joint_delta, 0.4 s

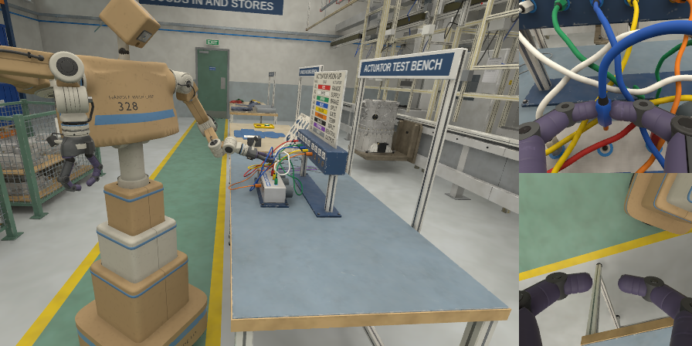R joints 113 61 -110 127 -84 9 48, 298 -362 240, -1 0 -100, -29 96 0, 22, tips 0 -20 130, 0 19 131. L joints -4 42 -37 104 64 -40 118, 426 512 156, 77 56 -29, 58 -81 -2, 7, tips 0 11 129, 0 -13 132. Torso joints 597. Base. Camera 1059 -750 550, -47 83 -32, 86 51 5

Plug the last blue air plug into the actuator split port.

R500500500501500500501499t500500500i500500500 L562378529453607494348493t500486491i500525482
